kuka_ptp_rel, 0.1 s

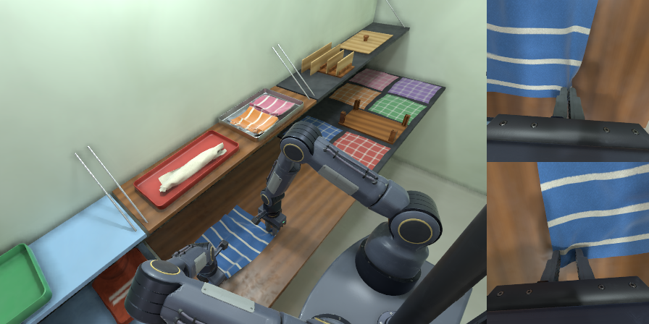R joints -17 72 -23 93 17 20 -97, 474 -123 14, 0 7 -100, 100 0 0, 25. L joints 19 65 18 95 -64 36 -44, 480 180 38, 0 -7 -100, -100 0 0, 2. Torso joints 590. Base. Camera 53 343 1013, 55 -48 -69, -72 -69 -10

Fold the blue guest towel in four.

R: GRIP(17.5)
L: GRIP(2.1)
